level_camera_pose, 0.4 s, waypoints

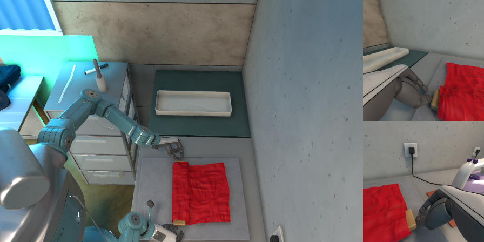R -14 1165 358, 44 77 45, 70 1 -71, 2, tips 14 35 124, 16 60 125, 6 43 75. L -11 1164 697, 44 78 -45, -71 -1 -71, 2, tips 14 -35 124, 15 -60 126, 7 -43 74. Camera 1194, 0 79 62, 100 0 0
R496791340544577545570501429002t500500500i500500500m500500500 L497791424544578455429499429002t500500500i500500500m500500500

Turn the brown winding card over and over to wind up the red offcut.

R500786339539580546571506430006t502496501i500501500 L500785424540580455430495429006t502504501
